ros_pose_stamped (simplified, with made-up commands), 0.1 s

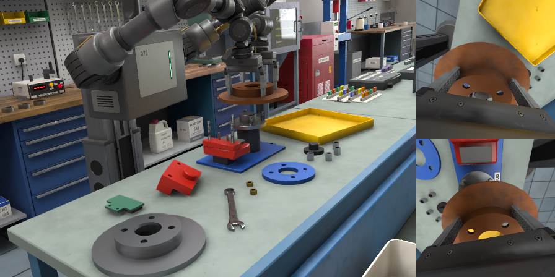R 425 97 204, -1 11 -99, -100 -1 1, 110. L 423 204 207, -1 -12 -99, 100 2 -1, 110. Base. Camera 1012 -1147 459, -50 82 -29, 86 50 -7
right_pose: {position: {x: 0.4247, y: 0.0967, z: 0.2045}, orientation: {x: -0.710, y: 0.702, z: 0.041, w: 0.035}}
right_gripper: {position: 0.1100}
left_pose: {position: {x: 0.4231, y: 0.2042, z: 0.2071}, orientation: {x: 0.698, y: 0.714, z: -0.047, w: 0.038}}
left_gripper: {position: 0.1100}
base: {forward: 0.0000, left: 0.0000, turn_left: 0.000}

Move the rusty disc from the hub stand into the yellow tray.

right_pose: {position: {x: 0.4218, y: 0.1092, z: 0.2148}, orientation: {x: -0.708, y: 0.701, z: 0.060, w: 0.060}}
right_gripper: {position: 0.1096}
left_pose: {position: {x: 0.4213, y: 0.1903, z: 0.2156}, orientation: {x: 0.699, y: 0.710, z: -0.063, w: 0.061}}
left_gripper: {position: 0.1096}
base: {forward: 0.0006, left: 0.0000, turn_left: 0.012}
